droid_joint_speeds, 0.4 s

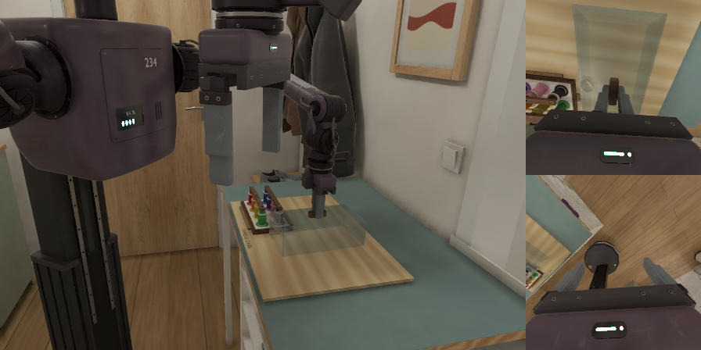R joints -31 146 51 100 -84 45 142, 466 -212 451, 0 0 -100, 0 -100 0, 110. L joints 83 74 -101 109 -74 -8 -18, 404 354 127, 0 0 -100, 61 -79 0, 15. Torso joints 836. Base. Camera 623 -545 559, -37 87 -34, 92 40 1

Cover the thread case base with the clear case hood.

[0.00, 0.00, 0.00, -0.01, 0.00, 0.00, -0.01, 0.00, 0.11, 0.46, 0.15, 0.36, -0.25, 0.07, 0.62, 1.00, 0.000, 0.000, 0.000, 0.000]
